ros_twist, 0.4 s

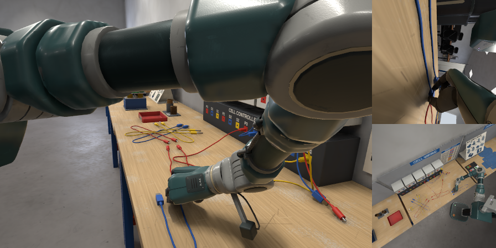R 342 -242 12, 60 52 -61, -65 76 1, 2, tips 15 35 124, 16 60 126, 6 44 69, -9 40 61, -21 39 55. Base. Camera -126 -492 339, 87 43 -25, 45 -89 1

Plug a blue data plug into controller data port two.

twist: {linear: {x: 0.001, y: 0.000, z: 0.068}, angular: {x: 0.00, y: 0.00, z: 0.00}}
gripper: {position: 0.000}
thumb: {thumb_x: -0.001, thumb_y: -0.003, thumb_z: 0.003}
index: {index_x: -0.001, index_y: 0.002, index_z: 0.002}
middle: {middle_x: 0.000, middle_y: 0.001, middle_z: -0.010}
ring: {ring_x: -0.001, ring_y: -0.001, ring_z: -0.007}
little: {little_x: -0.001, little_y: 0.003, little_z: -0.006}
cmd_vel: {linear: {x: 0.000, y: 0.000}, angular: {z: 0.000}}
